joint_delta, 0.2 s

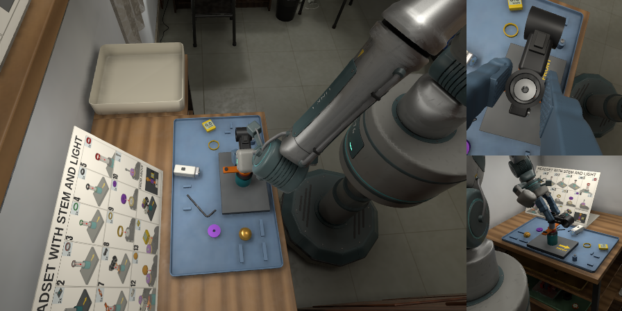R joints -41 38 111 -41 52 -36, 467 210 160, 20 -51 -84, -95 -33 -3, 38. Torso joints 263. Camera 464 571 801, 8 -48 -88, -98 -22 3

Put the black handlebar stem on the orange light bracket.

R500523500487483520491
